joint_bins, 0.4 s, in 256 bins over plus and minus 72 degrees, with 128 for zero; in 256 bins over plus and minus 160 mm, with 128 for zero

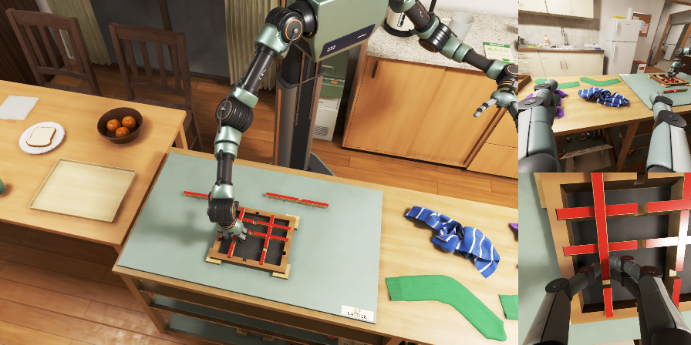R joints 15 49 45 55 -84 -78, 371 -622 44, -9 18 -98, 73 68 6, 6, tips 0 -11 144, 12 11 146, -12 12 146. L joints 17 40 65 122 -74 -1, 591 346 283, 52 -85 -11, -85 -52 1, 126, tips 0 75 145, 12 -74 147, -12 -74 147. Torso joints 826. Base. Camera 981 -907 1290, -51 32 -80, 53 85 0

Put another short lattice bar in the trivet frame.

127 129 129 129 127 129 0 128 126 130 128 127 127 128 127 127 128 128 128 128 128 128 255 128 128 128 128 128 128 128 128 128 128 128 128 128
